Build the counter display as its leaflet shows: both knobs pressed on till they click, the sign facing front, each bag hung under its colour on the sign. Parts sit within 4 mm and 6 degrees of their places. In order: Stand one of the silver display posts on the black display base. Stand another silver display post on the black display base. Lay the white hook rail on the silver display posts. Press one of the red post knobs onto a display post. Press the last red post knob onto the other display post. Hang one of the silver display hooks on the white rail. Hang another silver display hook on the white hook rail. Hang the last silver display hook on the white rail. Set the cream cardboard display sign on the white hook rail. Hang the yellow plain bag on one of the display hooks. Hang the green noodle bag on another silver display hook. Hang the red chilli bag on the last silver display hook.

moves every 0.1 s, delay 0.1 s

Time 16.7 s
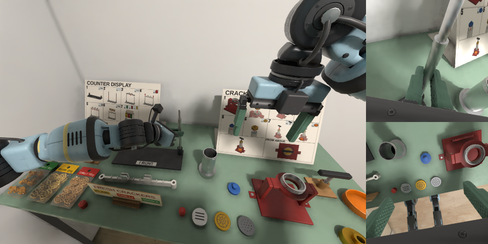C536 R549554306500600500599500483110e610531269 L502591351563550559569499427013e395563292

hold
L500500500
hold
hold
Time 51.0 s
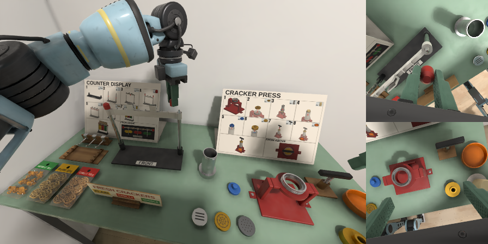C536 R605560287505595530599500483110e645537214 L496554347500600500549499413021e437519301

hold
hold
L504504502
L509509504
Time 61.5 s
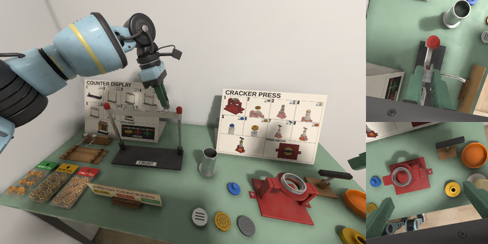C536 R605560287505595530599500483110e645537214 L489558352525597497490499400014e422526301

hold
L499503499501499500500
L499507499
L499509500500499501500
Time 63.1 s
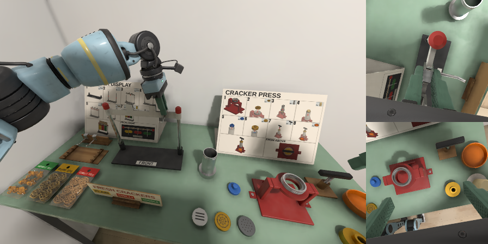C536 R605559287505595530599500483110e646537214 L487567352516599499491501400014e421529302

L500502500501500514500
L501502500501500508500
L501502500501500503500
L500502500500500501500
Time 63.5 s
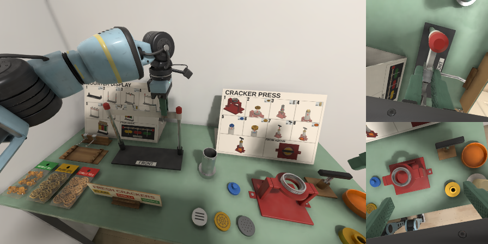C536 R605560288505595530599500483110e645537214 L487567352500600501491501400014e429525302

hold
hold
hold
L500502500500500500522
hold
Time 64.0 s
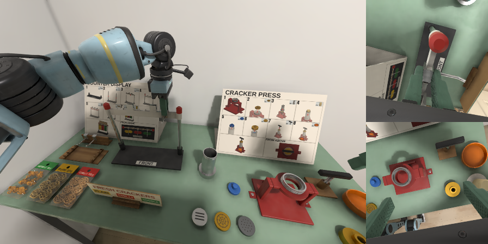C536 R605560288505595530599500483110e645537214 L487567352499600501491501400014e429525302

hold
hold
hold
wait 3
L500495500
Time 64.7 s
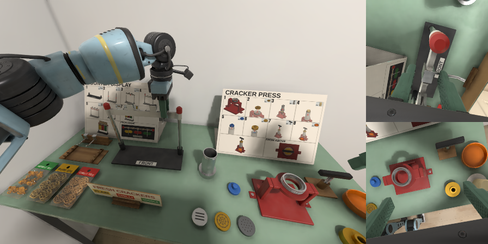C536 R605560287505595530599500483110e645537214 L487568352499600501491501400036e429525302

L499489500
L497478500500500501500
L492470501500500502500
L481465504501501504500
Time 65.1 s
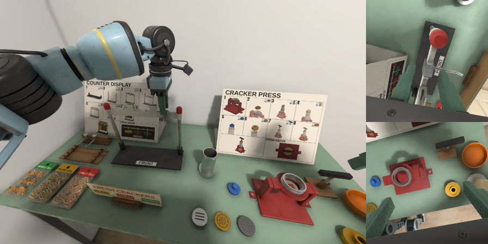C536 R605560287505595530599500483110e645537214 L487563352499600501491501400036e430523302

L470465506501501505500
L458471508501501506500e490480491
L449479511501501506500e483481489
L444486512501500505500e478489491
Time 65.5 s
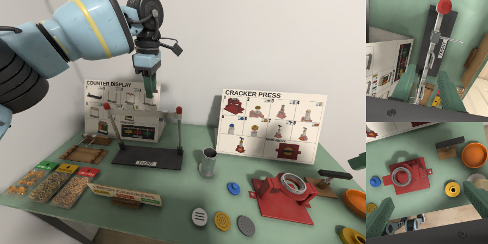C536 R605560287505595530599500483110e645537214 L474548355492600503490502401036e428515299

L443493512500500504500
L443500512500501505500
L444505512501501505500
L444511512501501504500
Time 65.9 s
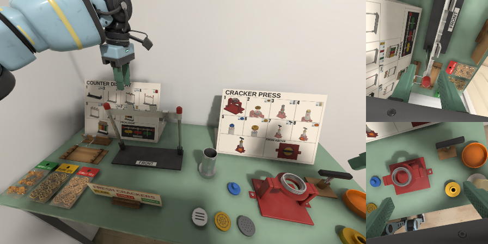C536 R605559287505595530599500483110e645537214 L449545360485599503489502401036e418513296

L445516511501500504500
L447522511501500504500
L450527511501501504500
L454533510501501504500
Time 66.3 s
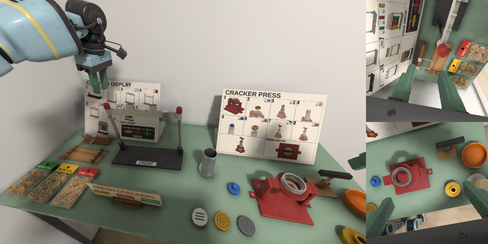C536 R605559287505595530599500483110e645537214 L424551365479598505488502401036e407518294

L458537509501500504500
L463542508501500504500e484516497
L468547507501500504500
L474550505501501504500
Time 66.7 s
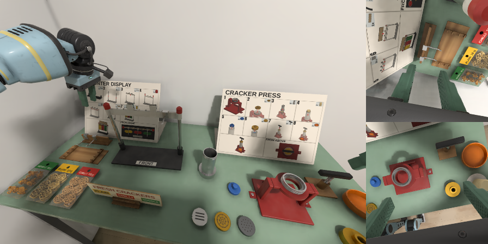C536 R605560288505595530599500483110e645537214 L405568369473596506487503401036e399525292

L479553504501501504500
L485552503501500503500
L490549502500500502500
L494537502500500502500
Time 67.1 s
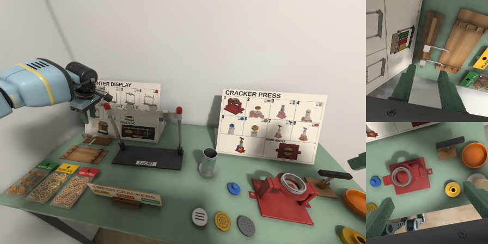C536 R605560288505595530599500483110e645537214 L396591371468595507486503401036e395535292

L497524501
L499511500
hold
hold
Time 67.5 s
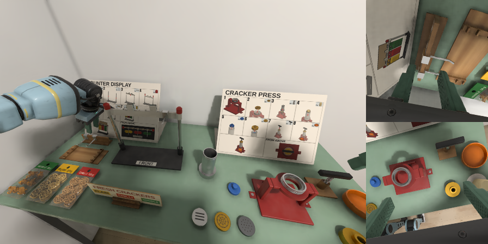C536 R605560288505595530599500483110e645537214 L394603372467594507486502401036e395541293

L499505501501501500500
L498511502
L495519502
L494523503501501500500
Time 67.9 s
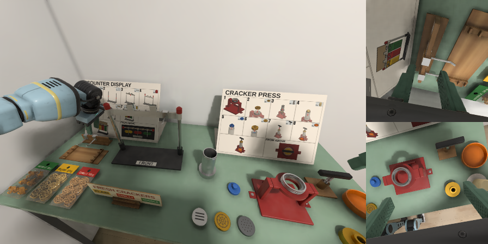C536 R605560288505595530599500483110e645537214 L393606372467594508485503401036e395543293

L494523503
L495519502
L497513502500501500500
L498507501500501500464
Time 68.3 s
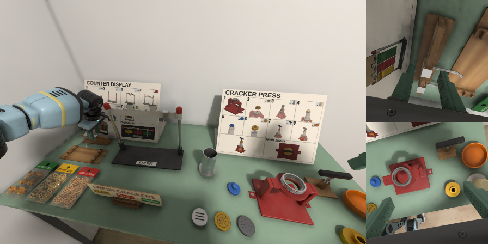C536 R605560288505595530599500483110e645537214 L391615373467594509485504401036e396547294

L499503500
hold
hold
hold
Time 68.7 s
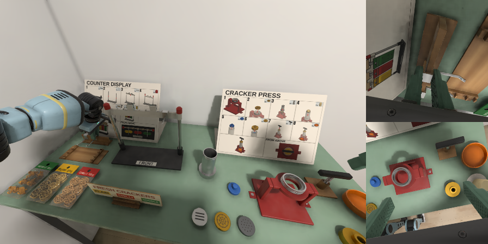C536 R605560288505595530599500483110e645537214 L390617373467594509484504401014e396548294

hold
L500496500
L500491500
L500481500
L501471500
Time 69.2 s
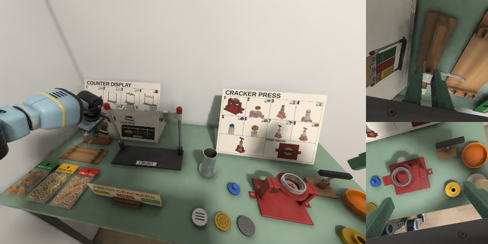C536 R605560288505595530599500483110e645537214 L391614373467594509484504401014e396547294

L502459500500499499500
L505450499500499498500
L509444497499500498500
L512443496499500498500
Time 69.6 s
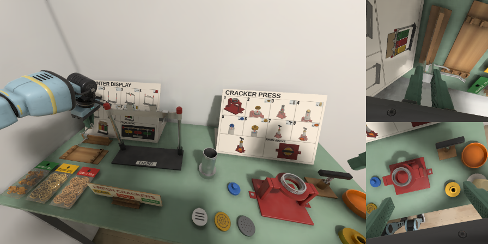C536 R605560288505595530599500483110e645537214 L392595373468594509485504401014e394539292

L518444496499499497500
L523446494499499497500
L529448492499499497500
L534452491499499497500
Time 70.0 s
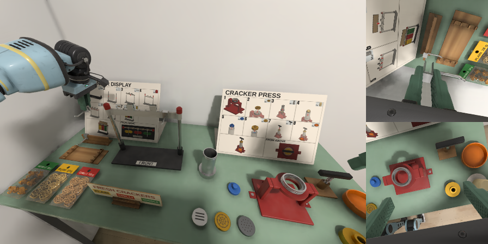C536 R605560288505595530599500483110e645537214 L401570371472596508485504401014e397529292

L540457490499500497500
L545463489498500497500e521478502
L549469488498499497500
L552474487499499497500
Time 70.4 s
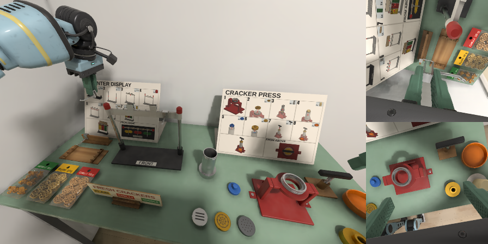C536 R605560287505595530599500483110e645537214 L419551366477597506486503401014e404519293

L555482487499499496500
L557490486499499496500
L558500486499499496500
L557509486498499495500
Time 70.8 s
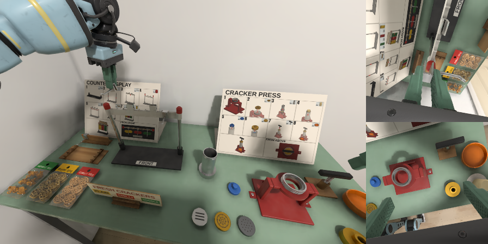C536 R605559287505595530599500483110e645537214 L444545360482598505488502401014e414514295

L550519488498499494500
L540526490498499495500
L526525494499499496500
L514520497499499497500
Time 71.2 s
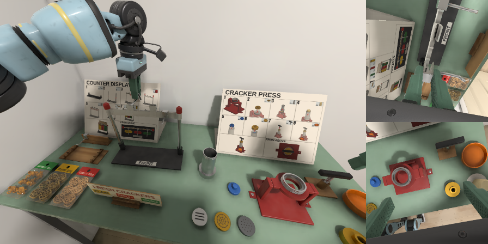C536 R605559287505595530599500483110e645537214 L464554355489599501490500401014e420517298

L505510499
L501503499500500499500
hold
hold
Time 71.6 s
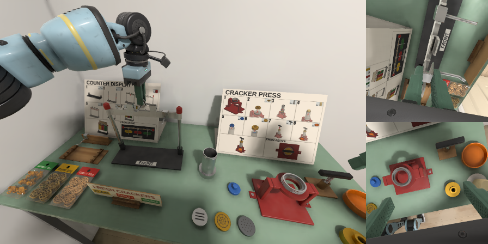C536 R605559287505595530599500483110e645537214 L467558354491600501491500400014e420520299

L499504501501501501500e499498499
L499509501e498498499
L499510500e498502501
L499509500
